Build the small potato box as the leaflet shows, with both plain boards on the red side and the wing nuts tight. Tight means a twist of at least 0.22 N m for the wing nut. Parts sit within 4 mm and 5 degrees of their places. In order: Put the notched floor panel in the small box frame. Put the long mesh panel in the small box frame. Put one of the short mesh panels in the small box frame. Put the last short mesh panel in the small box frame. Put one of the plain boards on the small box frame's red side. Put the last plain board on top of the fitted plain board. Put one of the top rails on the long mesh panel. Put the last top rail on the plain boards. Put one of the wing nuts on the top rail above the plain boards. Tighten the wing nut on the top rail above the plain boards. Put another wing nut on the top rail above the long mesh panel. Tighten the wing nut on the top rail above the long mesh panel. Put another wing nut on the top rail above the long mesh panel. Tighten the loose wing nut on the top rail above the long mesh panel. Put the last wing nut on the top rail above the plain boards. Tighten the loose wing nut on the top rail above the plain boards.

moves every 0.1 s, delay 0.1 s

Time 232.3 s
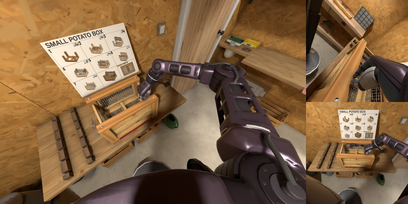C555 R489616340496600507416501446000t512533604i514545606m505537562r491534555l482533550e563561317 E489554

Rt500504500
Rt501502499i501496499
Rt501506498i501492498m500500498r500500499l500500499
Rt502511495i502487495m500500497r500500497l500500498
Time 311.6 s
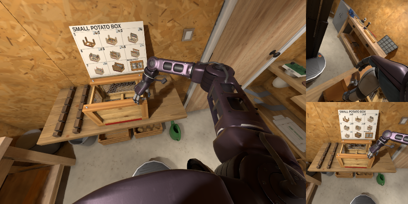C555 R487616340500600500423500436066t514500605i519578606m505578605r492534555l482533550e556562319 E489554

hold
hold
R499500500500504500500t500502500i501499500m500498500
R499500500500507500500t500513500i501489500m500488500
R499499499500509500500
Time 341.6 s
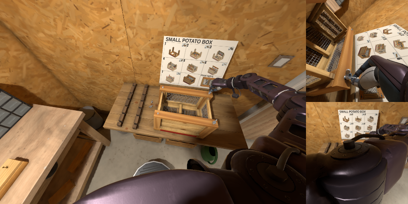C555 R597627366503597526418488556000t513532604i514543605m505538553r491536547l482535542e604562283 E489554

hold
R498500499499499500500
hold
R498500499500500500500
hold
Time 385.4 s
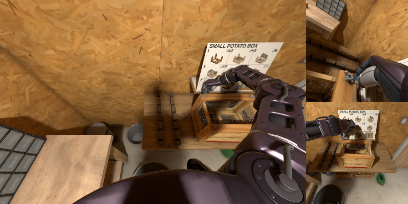C555 R586627360493600494408495538000t512535605i514546605m505538553r492535548l482534544e594563297 E489554

hold
R499499499
hold
hold
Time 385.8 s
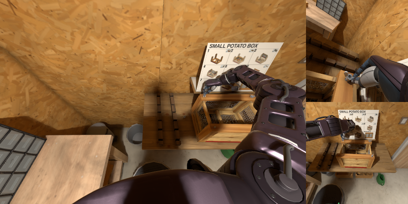C555 R586627360493600494408495538000t512535605i514546605m505538553r492535548l482534544e594563297 E489554

Rt503512495i502490496r500501499
Rt502506498i501496499m500499503
Rt501489502i499513502m500497517r500500501l500501500
Rt500473502i502528502m499513542r500500503l500500501
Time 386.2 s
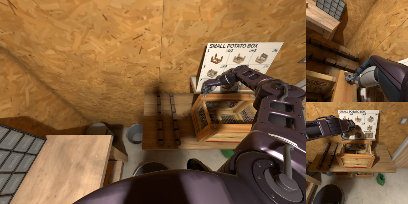C555 R586627360493600494408495538000t513535604i514547606m505537554r492535547l482534544e594563297 E489554

Rt498463500i504534500m499541548r500499503l500499502
Rt500468499i504524499m499553534r500499506l500499505
Rt501479497i505516497m501536512
Rt501487497i503510497m501518500
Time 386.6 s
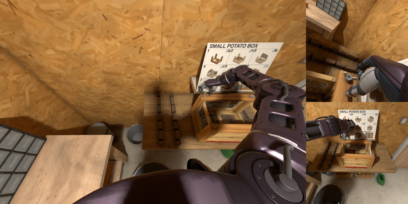C555 R586627360493600494408495538068t512499606i517581606m504577606r492534552l482533547e594563297 E489554

Rm501508499r500500502
Ri501503499l501500502
hold
hold
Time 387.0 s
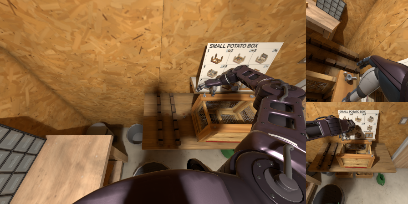C555 R586627360493600494408495538080t513490603i520589604m505589605r492534556l483533550e594563297 E489554

hold
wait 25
R491500490503500496500t500510501i500491501m500489500
R483500483506500492500
R482499486505500495500t500509501m500495500
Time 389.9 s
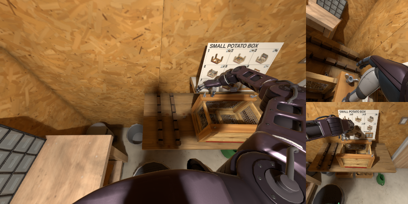C555 R582628356500600499407500538069t513498604i520581605m505580605r492534556l483533550e600560290 E489554

R484499496503500499500m500499500
R487500502i500498500m500498500
R488501502
R490500500m500498500
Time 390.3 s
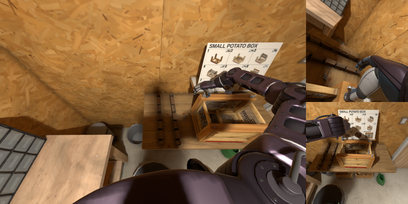C555 R577628357500600501407500538065t513500604i520579605m505578605r492534556l483533550e601559289 E489554

R491499498
R492499499
R491499501
R490499504t502504501
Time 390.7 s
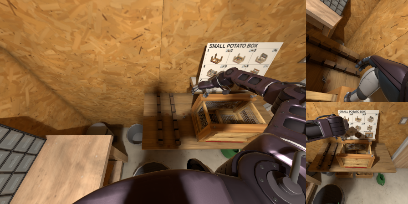C555 R574628357500600500407500538069t511497604i520578605m505578605r492534556l483533550e600559290 E489554

R491499505t502505501
R493499506t502507501
R495499507t501508501
R497499508t500509501
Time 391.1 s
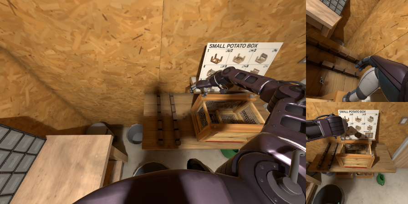C555 R573628360500600500408500538069t516496604i520578605m505578605r492534556l483533550e599560292 E489554

R498499508t498510501e493499509
R500499509t495510501
R501499509t494510501
R503500507t493507500
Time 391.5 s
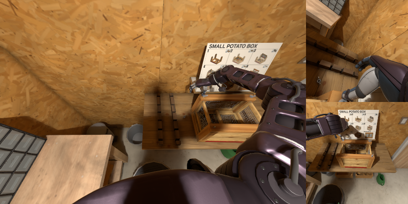C555 R573628363499600500408499538062t518503605i520578605m505578605r492534556l483533550e597560295 E489554

R505500506t492504500
R507500504t492500499
R508500502t493498499
R508500499t494495499
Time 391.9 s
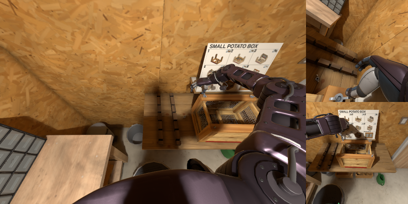C555 R577628365499600501408499538057t511509605i520578605m505578605r492534556l483533550e595561297 E489554

R507500497t496493500
R507500496t498492500
R506499494t500492499
R505499493t501492499
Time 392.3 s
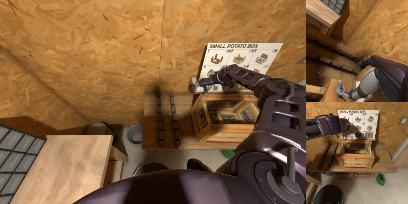C555 R580628363500600501407499538061t508504604i520578605m505578605r492534556l483533550e596561295 E489554

R504499492t502492499
R502499490t503493499
R500499490t504494500
R498499491t505495500
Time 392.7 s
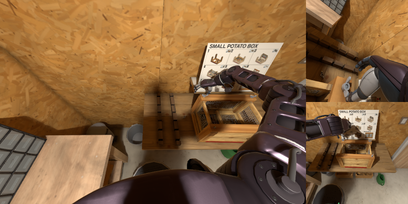C555 R580629360500600501407500538067t509498604i520578605m505578605r492534556l483533550e598560292 E489554

R496499491t506497500
R494499491t506499500
R493499493t506501500
R493499494
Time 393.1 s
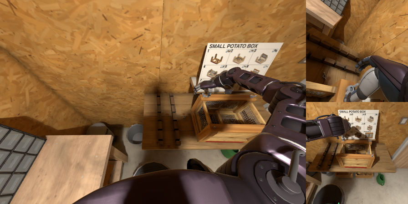C555 R579629357500600501407500538069t512496604i520578605m505578605r492534556l483533550e600559290 E489554

R492499495t505503501
R491499497
R490499499t504504501
R490499500
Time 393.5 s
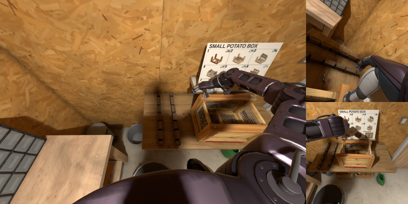C555 R575629357500600501407500538069t513496604i520578605m505578605r492534556l483533550e601559289 E489554

R491499502t503505501
R492499504t503506501
R492499505t502507501
R494499507t500508500
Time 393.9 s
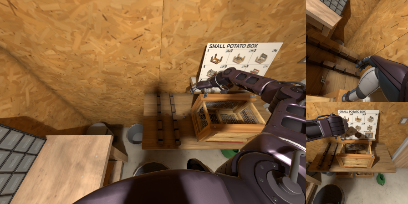C555 R573629359500600500407500538068t516497604i520578605m505578605r492534556l483533550e599560291 E489554

R496499508
R497499508t498507500
R499499508t497506500
R501499508t495505501
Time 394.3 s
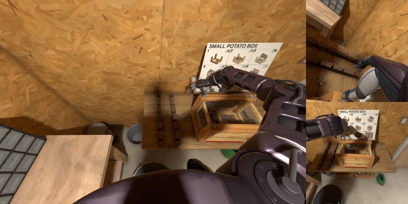C555 R573629362499600500407499538064t517502604i520578605m505578605r492534556l483533550e597561294 E489554

R503499507t494505501
R504500506t493503501
R506500506t492501500
R507500504t492499499
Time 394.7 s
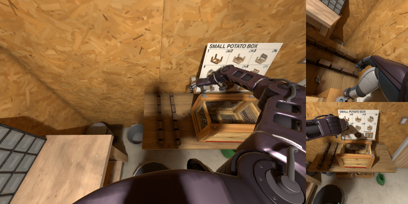C555 R575629364499600500408499538059t515507605i520578605m505578605r492534556l483533550e596562296 E489554

R508500502t493497499
R508500499t495495499
R508499497t496493499
R507499495t498492499
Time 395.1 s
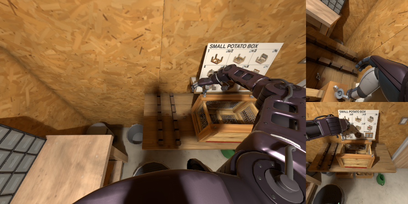C555 R579629364500600501407499538060t509506605i520578605m505578605r492534556l483533550e596562296 E489554

R506499493t500492499
R504499492t501492499
R503499492t502492499e504494497
R501499491t504493499e505495495
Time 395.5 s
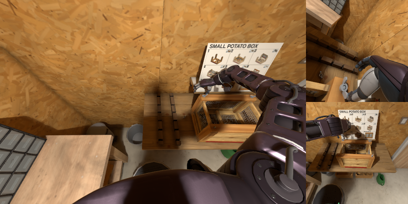C555 R580629362500600500407499538065t508501604i520578605m505578605r492534556l483533550e597561294 E489554

R499499490t505495500
R498499490t506497500
R497499491
R494499492t505499500
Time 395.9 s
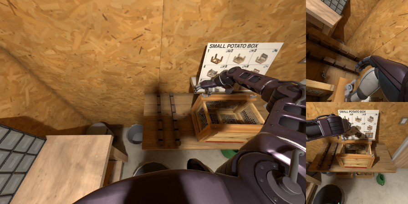C555 R580629358500600501407500538069t510497604i520578605m505578605r492534556l483533550e600560291 E489554

R492499493t505501501
R492499494t505502501
R491499496t505503501
R491499498t505504501
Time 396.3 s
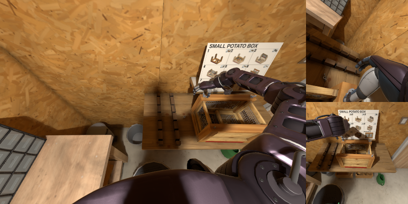C555 R577629357500600501407500538069t512496604i520578605m505578605r492534556l483533550e601559289 E489554

R491499499t504505501
R491499501t504506501
R491499503
R492499505t502507500
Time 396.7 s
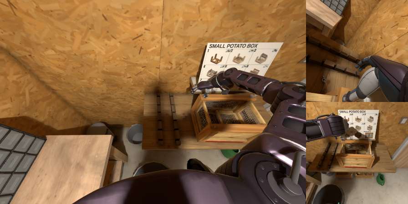C555 R574629357500600500407500538068t515497604i520578605m505578605r492534556l483533550e600559290 E489554

R493499506
R494499507t500507500
R496499508t499507501
R498499508t497506501
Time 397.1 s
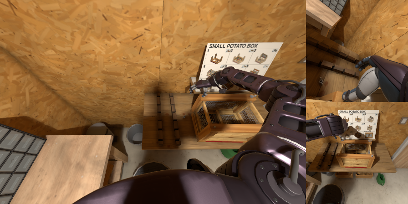C555 R573629361500600500407499538065t517500604i520578605m505578605r492534556l483533550e598560293 E489554

R500499508t496506501
R502500507t495505500
R504500507t494504500
R505500506t493502500
